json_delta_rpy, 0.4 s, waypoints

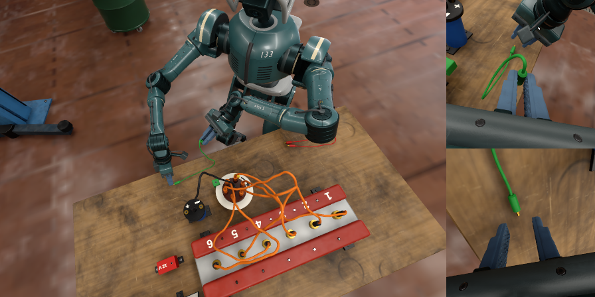R 635 -128 847, 36 17 -92, 59 72 36, 32. L 452 -40 977, 74 -37 -56, -44 -90 0, 10. Base. Camera 731 259 1711, -35 -26 -90, -48 87 -7

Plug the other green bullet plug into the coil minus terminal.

{"right": {"position": {"x": 2.2, "y": 13.7, "z": 5.4}, "rotation": {"roll": -19.7, "pitch": -2.0, "yaw": 19.6}}, "left": {"position": {"x": 0.0, "y": 0.0, "z": 0.1}, "grip": 0.00}, "base": {"forward": -0.1, "left": 0.1, "turn_left": 0.0}}
